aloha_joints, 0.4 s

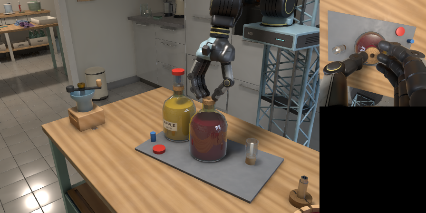R joints -13 48 31 84 141 -45 -62, 771 430 240, 23 7 -97, 49 -87 5, 19, tips 0 -23 176, 30 20 178, 0 20 176, -30 20 178. Torso joints 590. Camera 1283 1159 600, -38 -83 -42, -90 43 -5
[-0.222, 0.843, 0.545, 1.462, 2.468, -0.781, -1.074, 0.13, 0.000, -0.023, 0.176, 0.030, 0.020, 0.178, 0.000, 0.020, 0.176, -0.030, 0.020, 0.178, 0.590]

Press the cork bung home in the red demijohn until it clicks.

[-0.211, 0.836, 0.561, 1.461, 2.479, -0.798, -1.083, 0.21, 0.000, -0.030, 0.176, 0.030, 0.027, 0.178, 0.000, 0.029, 0.180, -0.030, 0.027, 0.178, 0.589]
